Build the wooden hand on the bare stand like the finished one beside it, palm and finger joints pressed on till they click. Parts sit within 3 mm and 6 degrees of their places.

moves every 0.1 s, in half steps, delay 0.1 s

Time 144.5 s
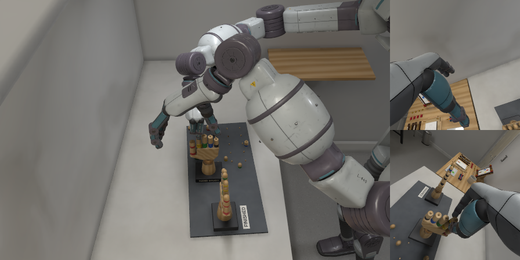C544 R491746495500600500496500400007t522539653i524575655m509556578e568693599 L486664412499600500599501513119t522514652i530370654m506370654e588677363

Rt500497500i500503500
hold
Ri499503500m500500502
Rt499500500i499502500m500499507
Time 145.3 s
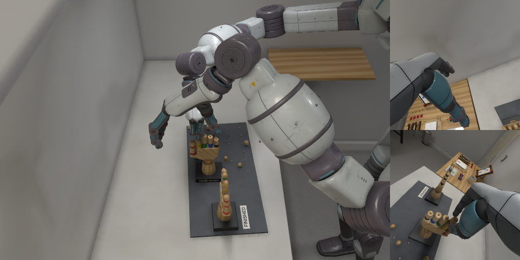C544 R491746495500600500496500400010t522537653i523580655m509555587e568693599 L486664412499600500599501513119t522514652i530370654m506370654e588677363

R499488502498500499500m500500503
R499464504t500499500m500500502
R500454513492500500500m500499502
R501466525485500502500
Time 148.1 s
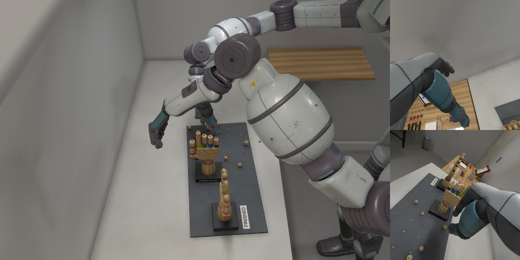C544 R496760531500600492496492400011t522536653i523580655m509554593e586698620 L486664412499600500599501513119t522514652i530370654m506370654e588678363

R515578582506500500500
R514576579506500500500
R514580579507502498500
R514576579506502500500
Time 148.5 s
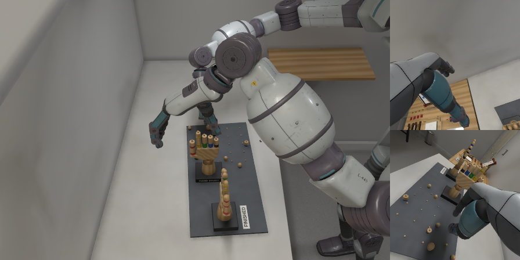C544 R499776548500600496496496400011t522536653i523580655m509554593e593700625 L486664412499600500599501513119t522514652i530370654m506370654e589677363

R512568572506500500500
R510558551506500500500
R507544527i500500499e502506501
R502524509
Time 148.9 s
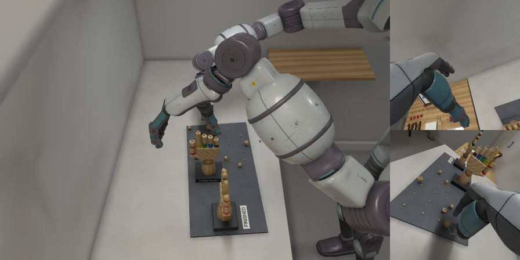C544 R501789561500600499496499400011t522536653i523580655m509554593e597704627 L486664412499600500599501513119t522514652i530370654m506370654e588677363

R499508502
hold
hold
R500510492t500497500i500503500
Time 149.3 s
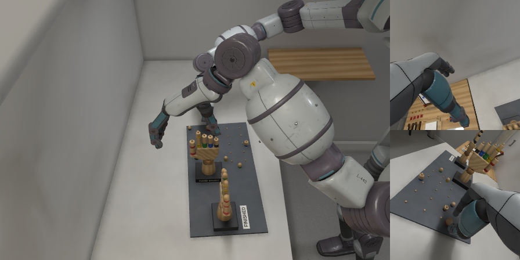C544 R501791562500600500496500400011t522536653i523580654m509554593e597704628 L486664412499600500599501513119t522514652i530370654m506370654e588677363

R500520485
R500528487
R500526494t500502500i500499500
R501526498t500502500i500499500
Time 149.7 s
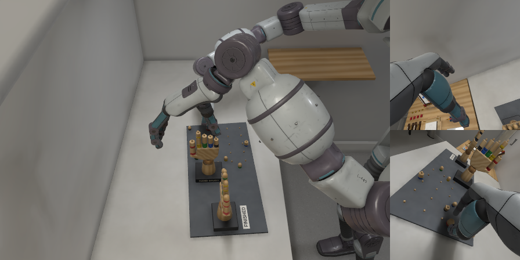C544 R501795560500600500496500400015t521533653i523583654m509554593e596706626 L486664412499600500599501513119t522514652i530370654m506370654e588678363

R500524500t500506499i500495499m500500498
R499520502t500502500i500499500m499500500
R500512500t500503501i500497501m500500501
Rt500502501
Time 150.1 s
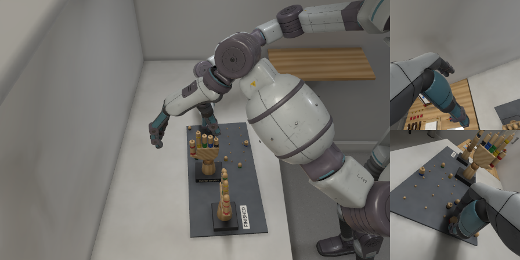C544 R501800560500600500495500400009t522537653i523580654m508554592e596708624 L486664412499600500599501513119t522514652i530370654m506370654e588678363

Rt500504500i500496500
Rt500505500i501494500
Rt500502499i501497499
R500498500t500507498i501492498m500500498
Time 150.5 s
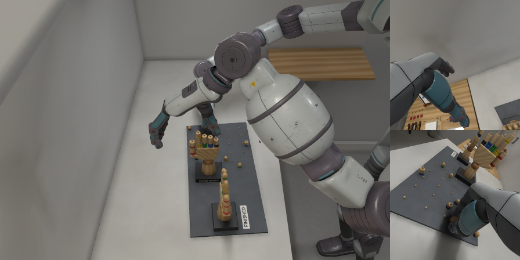C544 R501800560500600500496500400006t522540654i524577656m509554593e596709624 L486664412499600500599501513119t522514652i530370654m506370654e588678363

R496482499t501513496i502487496m500499496
R492464493t501514496i502486496
R475452478m500500496
R462450459i502488496m500500496e464484475
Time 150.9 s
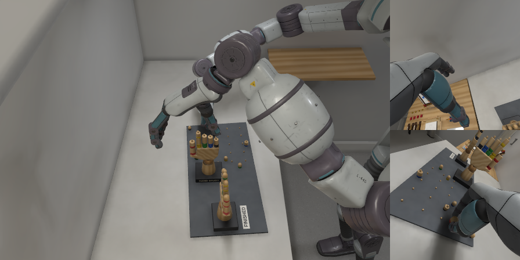C544 R500795559500600500496500400004t521540653i524575655m509554589e596707625 L486664412499600500599501513119t522514652i530370654m506370654e588678363

R451442441m500500496e452482465
R451434433m500500496
R459434427500498500500t502512497m500500496
R463430426m500500496
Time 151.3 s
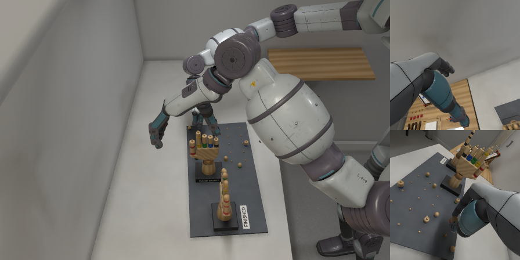C544 R490783547501600500496500400004t521541653i524576655m509554584e587704618 L486664412500600500599500513119t522514652i530370654m506370654e589677363

R468426424
R473428423i501489497m500501497
R477430422e460474465
R482428420e460472465
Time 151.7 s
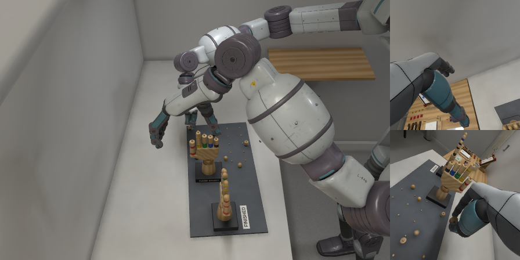C544 R484766529500600500496500400004t521541653i524576655m509555580e577699609 L486664412499600500599501513119t522514652i530370654m506370654e588677363

R487430419500498500500e463474464
R490434416e464480460
R497438413e468480461
R504442411e472480462
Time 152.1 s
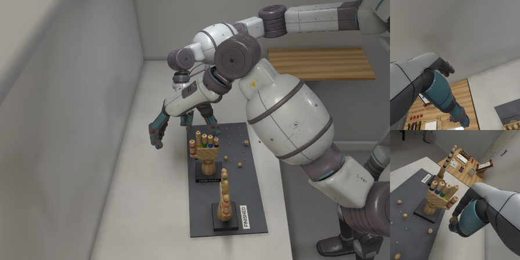C544 R481753513500600500497500400004t521541653i524576655m509555579e571695603 L486664412499600500599501513119t522514652i530370654m506370654e588678363

R511456414e475486465
R516476425498500499500e481496471
R514504452
R506518481
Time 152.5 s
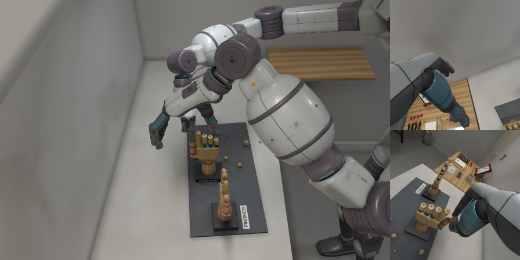C544 R484746496501600500497500400004t521541653i524576655m509555579e566692595 L486664412500600500599500513119t522514652i530370654m506370654e588678363

R501520496
R500510500
hold
hold
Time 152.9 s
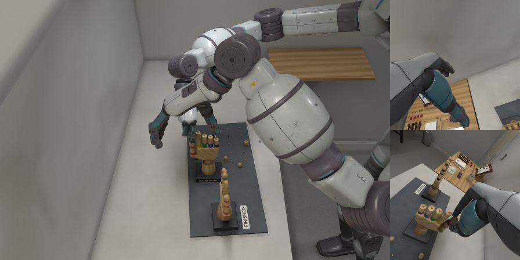C544 R484749495500600500497500400004t521541653i524576655m509555579e566694594 L486664412499600500599501513119t522514652i530370654m506370654e588678363

hold
R502502499
R504504499
R504506501
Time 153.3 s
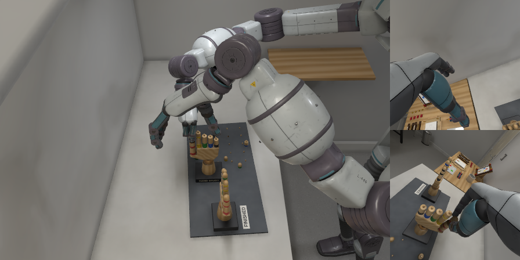C544 R485749495500600500497500400004t521541653i524576655m509555579e566694594 L486664412499600500599501513119t522514652i530370654m506370654e588677363

R502506501
R500504500t503512497m500501499
R501504498
R500504500
